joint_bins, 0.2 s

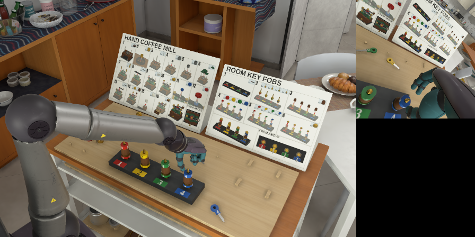R joints 1 5 -12 115 13 24 -18, 499 -61 963, -2 0 -100, 100 -7 -2, 33, tips 15 22 125, 23 73 126, 6 67 124, -10 40 66, -21 39 60. Torso joints 585. Base. Camera -104 -610 1783, 56 55 -61, 69 -72 -1

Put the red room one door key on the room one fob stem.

128 128 128 128 128 128 128 159 128 111 127 125 144 126 128 117 105 128 128 128 128 128 128 128 128 128 128
